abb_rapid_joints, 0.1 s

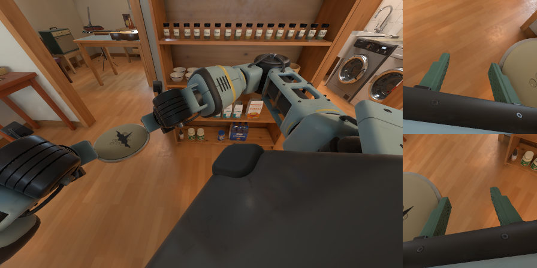R joints 129 60 -98 132 -137 86 90, 540 -285 142, 71 -20 -67, -26 -97 1, 60. L joints 106 9 -72 100 -150 92 66, 597 -47 141, 73 -13 -68, -19 -98 -2, 59. Torso joints 330. Base. Head -54 44. Camera 186 -68 455, 42 -59 -69, -81 -58 0
T_ROB_R: MoveAbsJ [129.1,60.1,-97.7,132.2,-136.5,85.5,90.0], vmax, fine, tool0;
T_ROB_R: g_MoveTo 59.9;
T_ROB_L: MoveAbsJ [105.6,8.7,-71.8,99.9,-150.0,92.0,66.4], vmax, fine, tool0;
T_ROB_L: g_MoveTo 59.0;
Set_torso [330.1];
Set_base [0.0,0.0,0.0];
Set_head [-54.5,43.8];

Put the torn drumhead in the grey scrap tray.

T_ROB_R: MoveAbsJ [129.0,59.8,-97.4,132.5,-136.5,84.2,90.2], vmax, fine, tool0;
T_ROB_R: g_MoveTo 62.4;
T_ROB_L: MoveAbsJ [105.4,8.1,-71.6,100.1,-149.6,91.0,66.5], vmax, fine, tool0;
T_ROB_L: g_MoveTo 61.6;
Set_base [8.0,-3.6,0.6];
